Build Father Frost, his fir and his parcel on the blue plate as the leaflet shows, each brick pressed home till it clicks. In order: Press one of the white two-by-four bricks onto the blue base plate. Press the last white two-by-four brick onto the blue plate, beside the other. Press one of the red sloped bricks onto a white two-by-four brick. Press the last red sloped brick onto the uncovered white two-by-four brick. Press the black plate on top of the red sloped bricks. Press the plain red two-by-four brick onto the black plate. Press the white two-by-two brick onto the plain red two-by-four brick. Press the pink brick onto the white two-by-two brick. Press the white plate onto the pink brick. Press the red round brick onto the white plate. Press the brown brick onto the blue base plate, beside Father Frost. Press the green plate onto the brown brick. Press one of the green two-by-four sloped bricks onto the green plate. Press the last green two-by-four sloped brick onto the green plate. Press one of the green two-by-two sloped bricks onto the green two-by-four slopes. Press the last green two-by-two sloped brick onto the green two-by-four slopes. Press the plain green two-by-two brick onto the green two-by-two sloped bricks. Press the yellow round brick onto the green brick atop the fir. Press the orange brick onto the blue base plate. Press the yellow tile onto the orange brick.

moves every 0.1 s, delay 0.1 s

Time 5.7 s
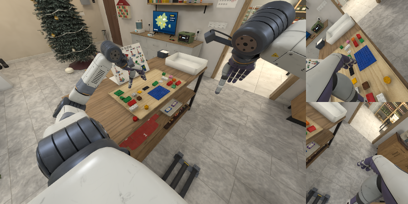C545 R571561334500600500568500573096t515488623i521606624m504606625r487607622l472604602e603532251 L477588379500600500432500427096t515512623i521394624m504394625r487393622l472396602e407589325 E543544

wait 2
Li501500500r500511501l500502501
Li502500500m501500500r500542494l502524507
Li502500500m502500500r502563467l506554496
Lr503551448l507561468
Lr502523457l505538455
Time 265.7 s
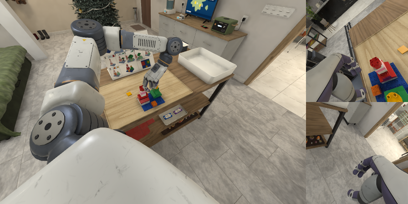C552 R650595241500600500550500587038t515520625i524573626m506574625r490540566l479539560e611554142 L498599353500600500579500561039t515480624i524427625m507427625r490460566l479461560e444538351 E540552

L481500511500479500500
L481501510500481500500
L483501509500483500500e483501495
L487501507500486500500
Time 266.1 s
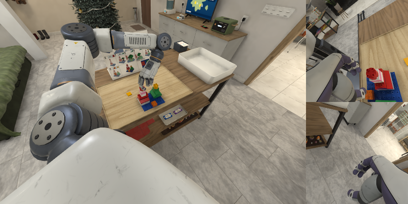C552 R650595241500600500550500587038t515520625i524573626m506574625r490540566l479539560e611554142 L491599357500600500563500578039t515480624i524427625m507427625r490460566l479461560e435540350 E540552

L492500505500491500500
L496500503500495500500
hold
hold
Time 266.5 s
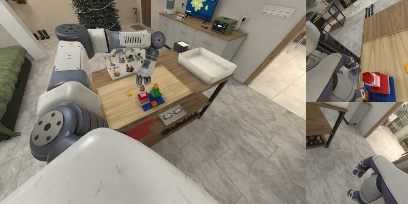C552 R650595241500600500550500587038t515520625i524573626m506574625r490540566l479539560e611554142 L487600359500600500551500586039t515480624i524427625m507427625r490460566l479461560e431541348 E540552

hold
Lt500500501i499498501m500501500
Lt500507502i498490503m499509496
Lt500518502i496479502m498522480
Lt500527499i494475499m499527461
Lt500524497i494479496m501519457
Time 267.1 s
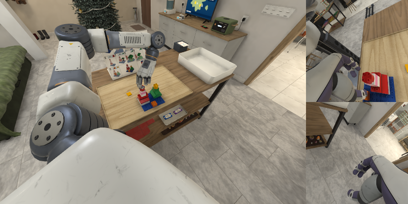C552 R650595241500600500550500587038t515520625i524573626m506574625r490540566l479539560e611554142 L487600359500600500551500586046t515488626i522416628m505438618r490460566l479461560e431541348 E540552

Li495488497m501507472
Lm501501489
Lm500500497
hold
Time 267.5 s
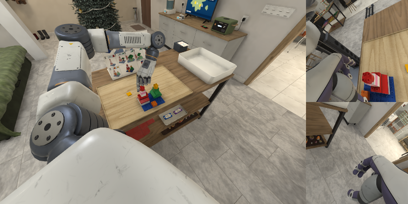C552 R650595241500600500550500587038t515520625i524573626m506574625r490540566l479539560e611554142 L488600359500600500551500586070t515511623i516396624m506457576r490460566l479461560e431541348 E540552

L499500500500499500500t500494501i500512501m500500499
L496502502500496500500t500489501i500518497
L492505504500492500500t500486501i500516495
R500500500 L485509509500484500500t500488497i501515483
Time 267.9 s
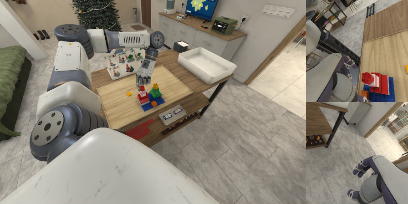C552 R650595241500600500550500587038t515520625i524573626m506574625r490540566l479539560e611554142 L487600360500600500548500588055t515504624i515410623m506457575r490460566l479461560e430541348 E540552

L478513512500477500500t500489491i501512486
L472515515500471500500t501488483i501510490
L470518516500469500500t501491486i500503498
L469521517500468500500t500489491i500503500
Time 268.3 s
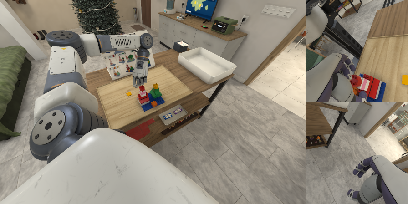C552 R650595241500600500550500587038t515520625i524573626m506574625r490540566l479539560e611554142 L478605364500600500519500598031t517487612i517425608m506457575r490460566l479461560e423544345 E540552

L470526517500468500500t499498501i501504499m500500499r500500499l500500499
L470532517500468500500t500491500i502513496m500500497r500500497l500500498
L470536517500468500500t500498498i500502499m500500499r499500500l500500499
L471537516501470500500t501490495i501506498m500500499r500500499l500500499
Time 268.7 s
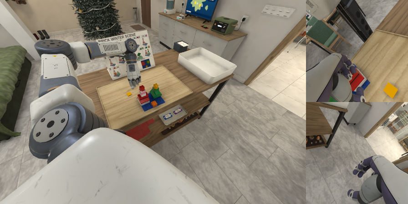C552 R650595241500600500550500587038t515520625i524573626m506574625r490540566l479539560e611554142 L467616371500600499477501597019t516479609i518434605m506456573r490460564l479461559e413549340 E540552

L474534514501473500500t500504498i499494502m500500502r500500502l500500501
L480527511500479500500t500502500i499495502
L487518508500486500500t500503501
L494509504501493500500
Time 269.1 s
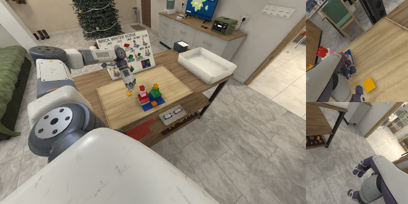C552 R650595241500600500550500587038t515520625i524573626m506574625r490540566l479539560e611554142 L458628376500600499446501584021t516479606i517429607m506457574r490460566l479461559e407553336 E540552

hold
hold
hold
L500502500
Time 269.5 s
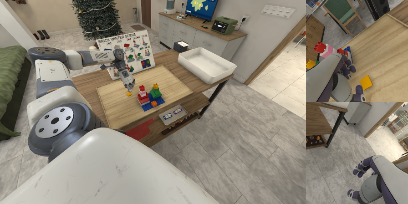C552 R650595241500600500550500587038t515520625i524573626m506574625r490540566l479539560e611554142 L456629376500600500443500582021t516478606i517428608m506457574r490460566l479461560e406553335 E540552

Re500501500 L501513500e506498505
L501525501
L501530501
L500526501
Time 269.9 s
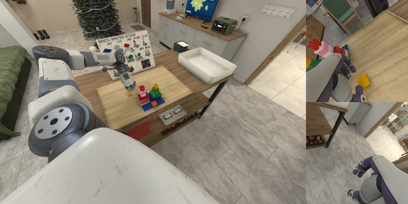C552 R650595241500600500550500587038t515520625i524573626m506574625r490540566l479539560e611555142 L457635377500600500443500582021t516478606i517428608m506457574r490460566l479461560e408553336 E540552

L500516500
hold
hold
hold
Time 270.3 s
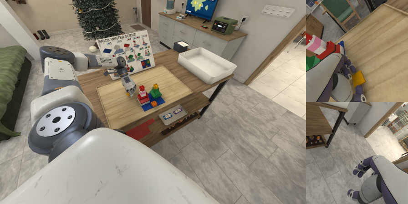C552 R650595241500600500550500587038t515520625i524573626m506574625r490540566l479539560e611555142 L457641377500600500443500582021t516478606i517428608m506457574r490460566l479461560e410554338 E540552

L500501500t501495500i501505500
L500502500
Li501505500
Lt500502500i499500500
Lt500500499i500502499m500500499r500500499
Lt500498498i501504498m500500497r500500497l500500498
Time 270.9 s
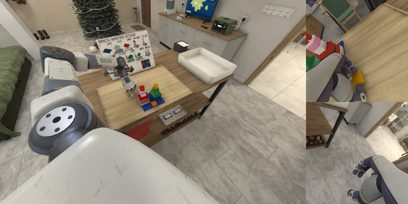C552 R650595241500600500550500587038t515520625i524573626m506574625r490540566l479539560e611555142 L457641377500600501443500582016t517475607i517432608m506457574r490460566l479461560e410555338 E540552

L500498500t500498499
L500494500t500496499i500504499m500500497r500500497l501500497
L500491500t500496499i500506499m500500497r500500497
L500489500t500495498i501506498m500500497r500500497l501499498
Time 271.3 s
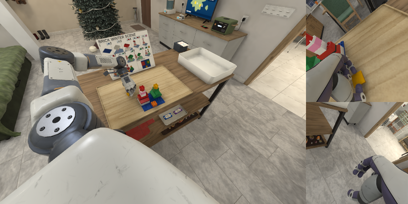C552 R650595241500600500550500587038t515520625i524573626m506574625r490540566l479539560e611555142 L457640377500600500443500582015t517475606i517433608m506456571r490460563l479461557e410554338 E540552

L500486500t500494498i501507497m500500497r500500497l500499498
L500485500
L500489500i501508497m500500497r500499497l500500498
hold
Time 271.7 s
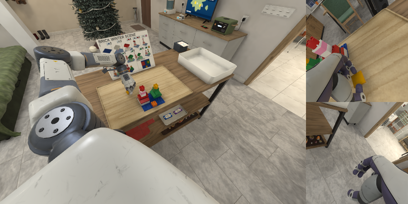C552 R650595241500600500550500587038t515520625i524573626m506574625r490540566l479539560e611555142 L457635377500600501443500582015t517475607i517433608m506456568r490460560l479460554e408554337 E540552

L500499500499500500500t500493497m500500497r500499498l500499498
hold
Lm500499498r499499498l500499498
hold
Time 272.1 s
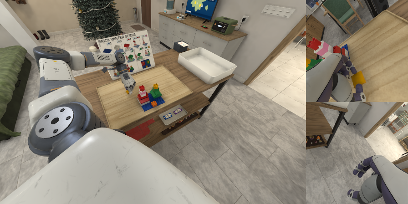C552 R650595241500600500550500587038t515520625i524573626m506574625r490540566l479539560e611555142 L457634376500600500443500582016t517475607i517433608m506456564r490458557l478459552e408553336 E540552

L500498498500501500500
L499493495500502500500
L498490485500506500500
L496491471500511500500
L496493457500517500500
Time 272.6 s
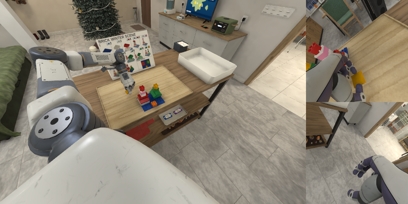C552 R650595240500600500550500587038t515520625i524573626m506574625r490540566l479539560e611555142 L456632373500600500447500585016t517475607i517433608m506455563r490458556l478459551e406553335 E540552

L497495447500522500500
L500495444500526500500
L504496445500529500500
L509496449499531500500
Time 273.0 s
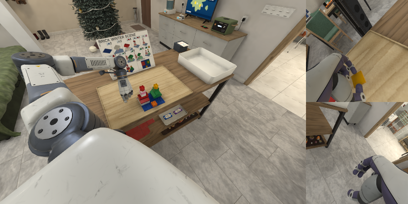C552 R650595241500600500550500587038t515520625i524573626m506574625r490540566l479539560e611555142 L456629354500600501474499597016t517475607i517433608m506455563r490458556l478459551e399554328 E540552

L514496457499531500500
L519495466499531500500
L524495474499531500500
Re501500500 L529495483499531500500e534493530
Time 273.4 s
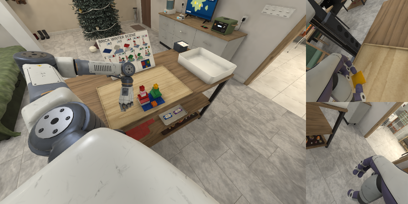C552 R650595241500600500550500587038t515520625i524573626m506574625r490540566l479539560e611555142 L461628338500600500516500599016t517475607i517433608m506455563r490458556l478459551e399554329 E540552

L534495492500531501500e545491535
L540495501500531500500e554488537
L545496509500531500500
L548497517500530500500
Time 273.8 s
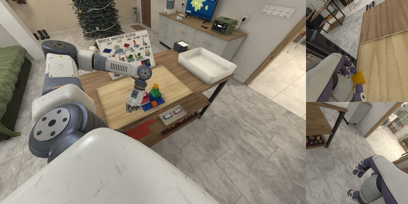C552 R650595241500600500550500587038t515520625i524573626m506574625r490540566l479539560e611555142 L475626335500600500554500584016t517475607i517433608m506455563r490458556l478459551e415551341 E540552

L550500524500529500500
L548505528500526500500e564497520
L543511528500522500500e557500513
Re501500500 L535513524500517499500e545502507
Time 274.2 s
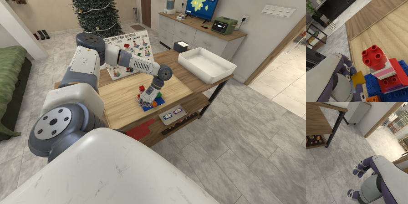C552 R650595241500600500550500587038t515520625i524573626m506574625r490540566l479539560e611555142 L491626343500600500579501561016t517475607i517433608m506455563r490458556l478459551e439549351 E540552

L524513517500511500500
L514508510501506499500
L505506504501503500500
hold
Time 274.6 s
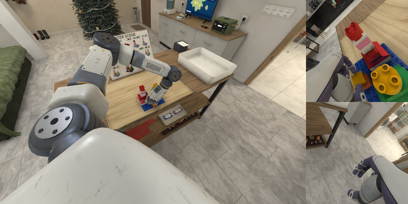C552 R650595241500600500550500587038t515520625i524573626m506574625r490540566l479539560e611554142 L502631350500600500588500547016t517475607i517433608m506455563r490458556l478459551e453550354 E540552

hold
hold
L500506503t500490496i502511495r500499500
L500510504500501500500t500487495i502513494
L499510501
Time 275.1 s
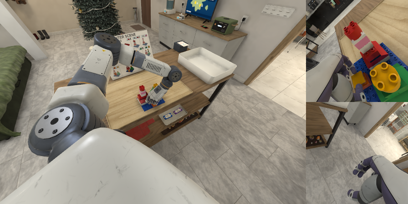C552 R650595241500600500550500587038t515520625i524573626m506574625r490540566l479539560e611554142 L502631350500600500589500546016t517475607i517433608m506455563r490458556l478459551e454550354 E540552

L499504497i503514494
L499503496
hold
L500502500
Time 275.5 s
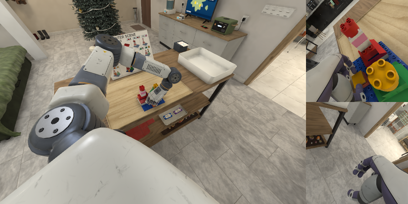C552 R650595241500600500550500587038t515520625i524573626m506574625r490540566l479539560e611554142 L502633350500600500589500545016t518475607i518433608m506455563r490457556l478459551e454551354 E540552

L501502503
L499502504
L497502504
L498502500
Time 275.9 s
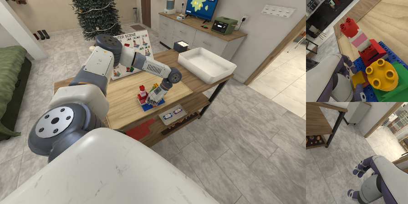C552 R650595241500600500550500587038t515520625i524573626m506574625r490540566l479539560e611554142 L502633351500600500589500545016t518475607i518433608m506455563r490457556l478459551e455551354 E540552

L499502497
L500503498
L500504500
L500507500
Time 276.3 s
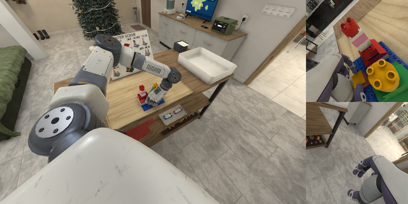C552 R650595240500600500550500587038t515520625i524573626m506574625r490540566l479539560e611554142 L502633350500600500589500545016t518475607i519433608m506455563r490457556l478459551e454551354 E540552

L500510500
L500513500
L500513500
hold
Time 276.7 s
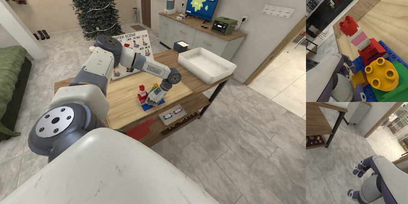C552 R650595241500600500550500587038t515520625i524573626m506574625r490540566l479539560e611554142 L502634351500600500589500545016t518475607i519433607m506455563r490457556l478459551e455552354 E540552

hold
L499504500
L499499500
L499498500
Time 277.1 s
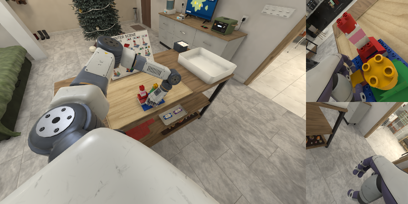C552 R650595241500600500550500587038t515520625i524573626m506574625r490540566l479539560e611554142 L502636351500600500589500545016t517475606i519433607m506455563r490457556l478459551e455553354 E540552

hold
Lt501486495m500499499
hold
hold
L500499500t500493497i500507497
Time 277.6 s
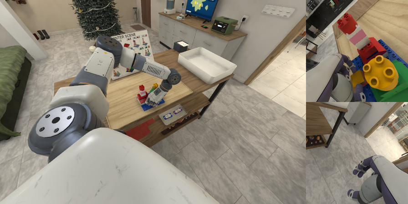C552 R650595241500600500550500587038t515520625i524573626m506574625r490540566l479539560e611554142 L502635350500600500589500545016t517475607i519433608m506454562r490457556l478459551e455552354 E540552

L500498500t500500499i500501500m500501501e501496500
L500497500t500502500i500498500
Lt499505500i500496500
Lt499510501i499490499m500501503r500501502l500501501
L500499500t499507500m500501506r500501504l501503503
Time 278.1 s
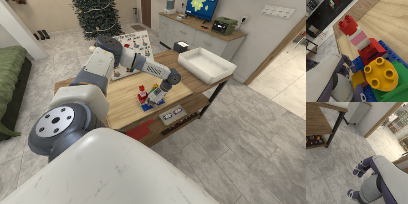C552 R650595241500600500550500587038t515520625i524573626m506574625r490540566l479539560e611555142 L502635350500600500589500545018t517476607i518431609m506455563r490457556l478459551e455552354 E540552

L500493500t499503499i498495499m500500506l501502505
L500483500t500500499m500500506r500501506l501501503
L500467500m500500505l500500502
L500453500r500501505l500500502e491479498
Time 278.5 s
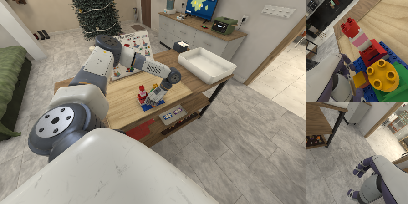C552 R650595240500600500550500587038t515520625i524573626m506574625r490540566l479539560e611554142 L502633350500600500589500545029t516483607i516423607m506456570r490459561l479461555e454551354 E540552

L500443500m500500502r500500502e490475497
L500439500r500500502l501500502e491473496
L500440500l501500502e490474495
L499446498e492471494
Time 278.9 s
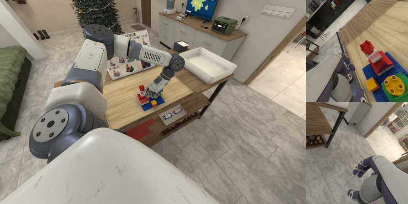C552 R650595241500600500550500587038t515520625i524573626m506574625r490540566l479539560e611554142 L502612351500600500589500545029t516483607i516423607m506456574r490459565l478461557e450542353 E540552

L492460491e488474493
L484475483l500500501e482484494
L473489471e471494493
L464496461e463502492
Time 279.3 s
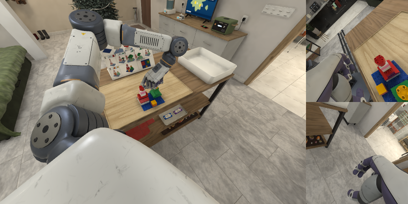C552 R650595241500600500550500587038t515520625i524573626m506574625r490540566l479539560e611554142 L499595347500600500589500545029t516483607i516423607m506456574r490459566l479461559e445532350 E540552

L458500455e458505489
L458500454e458508488
L459501455e460510487
L462500458e464512487
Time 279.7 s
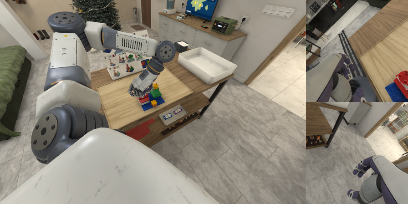C552 R650595241500600500550500587038t515520625i524573626m506574625r490540566l479539560e611554142 L485594332500600501589500545029t516483607i516423607m506456574r490460566l479461560e431534347 E540552

L470501467e472510489
L479501477e481508492
L489501488e490502495
Le496501498
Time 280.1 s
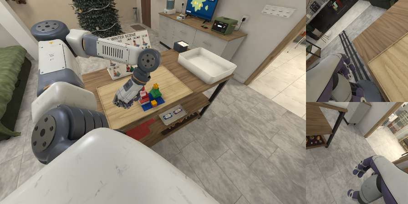C552 R650595241500600500550500587038t515520625i524573626m506574625r490540566l479539560e611554142 L472595319500600501589499545029t516483607i516423607m506456574r490460566l479461560e419538342 E540552

hold
hold
hold
hold
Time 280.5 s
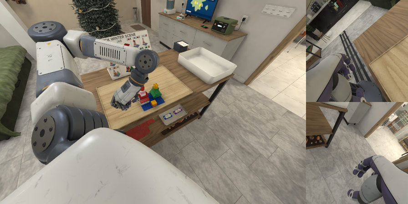C552 R650595241500600500550500587038t515520625i524573626m506574625r490540566l479539560e611554142 L471594317500600500589500545029t516483607i516423607m506456574r490460566l479461560e418538342 E540552

hold
hold
hold
hold
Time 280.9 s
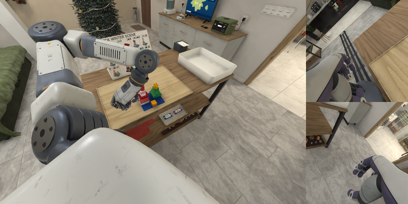C552 R650595241500600500550500587038t515520625i524573626m506574625r490540566l479539560e611554142 L471594317500600500589500545029t516483607i516423607m506456574r490460566l479461560e418538342 E540552

hold
hold
hold
hold
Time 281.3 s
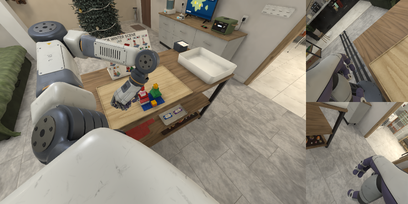C552 R650595241500600500550500587038t515520625i524573626m506574625r490540566l479539560e611554142 L471594317500600500589500545029t516483607i516423607m506456574r490460566l479461560e418538342 E540552

done
